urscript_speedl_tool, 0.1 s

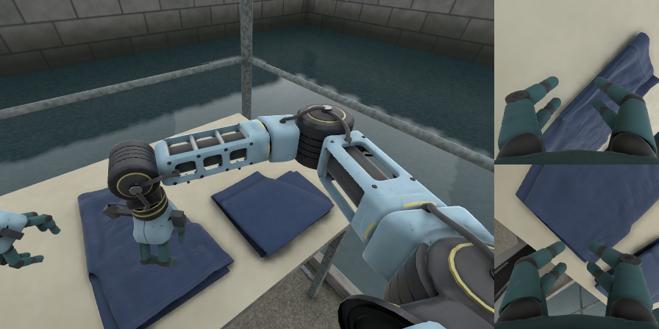R -162 450 251, 1 100 0, 10 0 99, 31, tips 18 -24 131, 19 24 131, -19 24 131, -19 -24 131. L -500 514 300, 6 95 30, 20 -31 93, 50, tips 18 33 131, 19 -33 131, -19 -33 132, -19 32 131. Base. Head -36 41. Camera 600, 0 66 75, 100 0 0

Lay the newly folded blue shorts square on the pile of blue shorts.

speedl(in_tool([-0.005, 0.002, 0.000, 0.00, 0.00, 0.00]), a=5) # right
rq_move(184) # right
set_thumb([0.000, 0.000, 0.000]) # right
set_index([0.000, 0.000, 0.000]) # right
set_middle([0.000, 0.000, 0.000]) # right
set_ring([0.000, 0.000, 0.000]) # right
speedl(in_tool([-0.004, 0.003, -0.001, 0.00, 0.00, 0.00]), a=5) # left
rq_move(141) # left
set_thumb([0.000, 0.000, 0.000]) # left
set_index([0.000, 0.000, 0.000]) # left
set_middle([0.000, 0.000, 0.000]) # left
set_ring([0.000, 0.000, 0.000]) # left
set_base([-0.007, -0.020, 0.07])
set_head([0.00, 0.00])
